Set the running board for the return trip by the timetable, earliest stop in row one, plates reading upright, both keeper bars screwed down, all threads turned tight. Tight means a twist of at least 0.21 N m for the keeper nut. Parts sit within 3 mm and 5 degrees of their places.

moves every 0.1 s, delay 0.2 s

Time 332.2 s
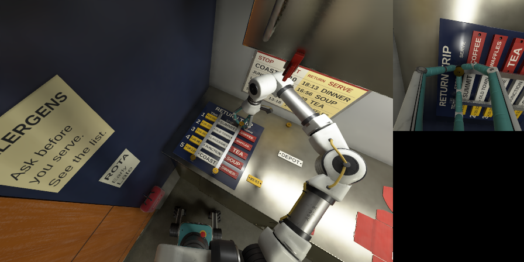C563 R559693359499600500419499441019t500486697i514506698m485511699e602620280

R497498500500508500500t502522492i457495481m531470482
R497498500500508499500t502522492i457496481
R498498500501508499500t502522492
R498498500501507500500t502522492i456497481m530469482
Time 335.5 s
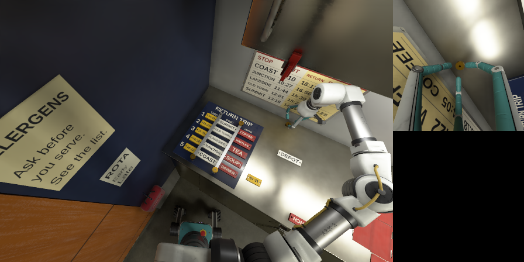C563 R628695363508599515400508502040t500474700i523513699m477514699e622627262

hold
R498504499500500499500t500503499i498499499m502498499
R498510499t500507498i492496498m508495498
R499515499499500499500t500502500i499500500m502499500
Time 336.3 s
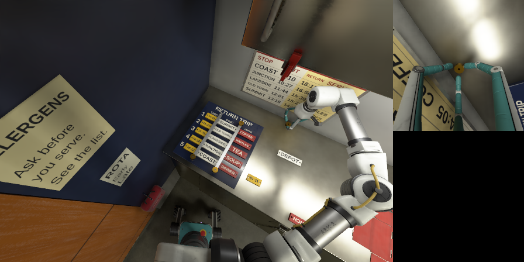C563 R628701363509599514400509502036t500475700i521512699m479512699e622629263

hold
hold
Rt500503500i498499500m502499500
Rt500505500i496498500m504498500
Rt500505500m504498500
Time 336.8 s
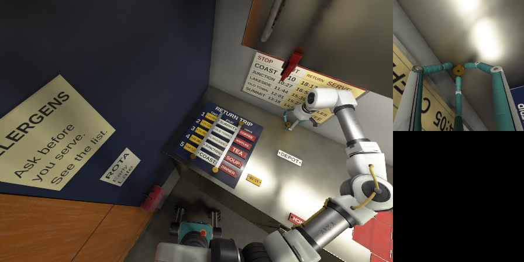C563 R628702363509599514400509502035t500476700i521512699m479512699e622629262

Rt500505500i496498500m504498500
Rt500501500i499499500m501499500
Rt500505498i494496498m507496498
Rt500507497i492495497m509495497
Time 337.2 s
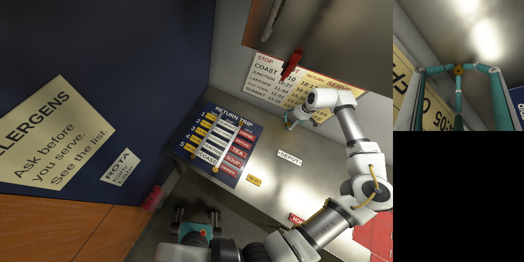C563 R628702363509599514400509502026t500481700i517510699m483510699e622629262

Rt500507498
Ri492496498
Rt500505499
Ri492495498
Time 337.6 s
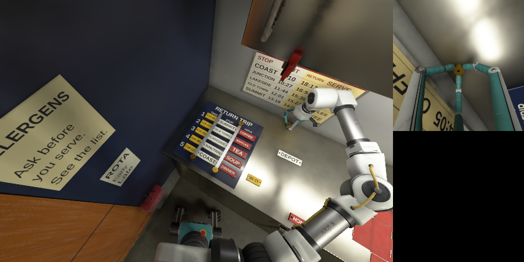C563 R628702363509599514400509502023t500483699i516509699m484510699e622629262

hold
hold
R498487499
R497475499500498500500
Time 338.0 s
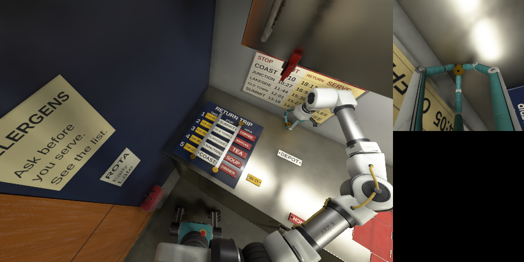C563 R628702363509599514400509502023t500483699i515509699m484509699e622629262

R491458500499490499500
R482450502497479497500
R470459504495462494500
R459475506493448493500
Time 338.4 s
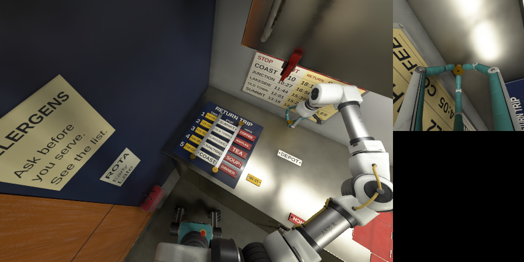C563 R626691363509599514401510492023t500483699i515509699m484509699e620625263

R454490506491439492500e483494518
R451496506490435492500e482496520
R450498507490434493500e481498521
R450497507491434494500e481500522
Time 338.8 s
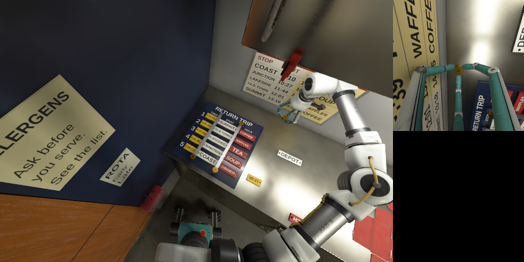C563 R612685365509599511427514433023t500483699i515509699m484509699e615621268

R451499506491434495500e480501523
R451500506491434495500e479501523
R450499507491433496500e478502523
R450497506491433496500e476503524
